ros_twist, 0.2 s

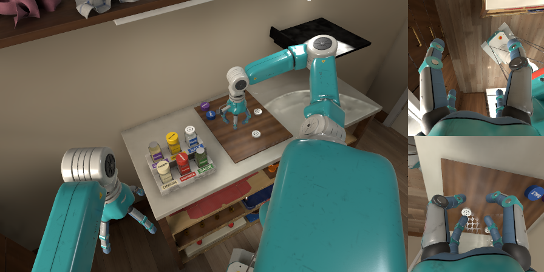R 341 -453 891, -1 -1 -100, 24 -97 0, 50, tips 0 -32 123, 32 0 123, 0 32 123, -32 0 123. L 445 126 1088, 0 0 -100, 0 -100 0, 126, tips 0 73 123, 73 0 123, 0 -73 123, -73 0 123. Base. Camera 153 285 1659, 28 -60 -75, -93 -36 -5

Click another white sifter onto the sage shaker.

right_twist: {linear: {x: -0.173, y: -0.141, z: -0.118}, angular: {x: 0.00, y: -0.01, z: 0.60}}
right_gripper: {position: 0.050}
right_thumb: {thumb_x: 0.000, thumb_y: 0.000, thumb_z: 0.000}
right_index: {index_x: 0.000, index_y: 0.000, index_z: 0.000}
right_middle: {middle_x: 0.000, middle_y: 0.000, middle_z: 0.000}
right_ring: {ring_x: 0.000, ring_y: 0.000, ring_z: 0.000}
left_twist: {linear: {x: -0.002, y: 0.000, z: 0.001}, angular: {x: 0.00, y: 0.00, z: 0.00}}
left_gripper: {position: 0.126}
left_thumb: {thumb_x: 0.000, thumb_y: 0.000, thumb_z: 0.000}
left_index: {index_x: 0.000, index_y: 0.000, index_z: 0.000}
left_middle: {middle_x: 0.000, middle_y: 0.000, middle_z: 0.000}
left_ring: {ring_x: 0.000, ring_y: 0.000, ring_z: 0.000}
cmd_vel: {linear: {x: 0.000, y: 0.000}, angular: {z: 0.00}}
